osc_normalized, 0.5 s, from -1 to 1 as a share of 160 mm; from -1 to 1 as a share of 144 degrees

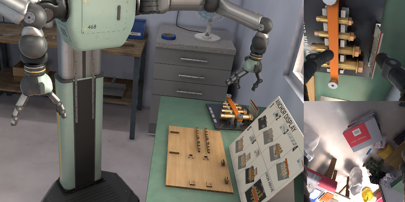R 381 -358 249, 0 0 -100, 0 100 0, 126, tips 0 -75 145, 23 74 147, 0 74 147, -23 74 147. L 372 672 157, -4 -6 -100, 54 84 -8, 57, tips 0 39 145, 23 -94 136, 0 -36 146, -23 -102 130. Camera 1330 -633 788, -72 54 -44, 57 82 8

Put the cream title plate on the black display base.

[0.002, -0.001, -0.001, 0.000, 0.000, 0.000, -1.00, 0.000, 0.000, 0.000, 0.000, 0.000, 0.000, 0.000, 0.000, 0.000, 0.000, 0.000, 0.000, -0.181, -0.064, 0.069, 0.001, -0.002, -0.004, 0.05, 0.000, 0.000, 0.000, 0.000, 0.000, 0.000, 0.000, 0.000, 0.000, 0.000, 0.000, 0.000]
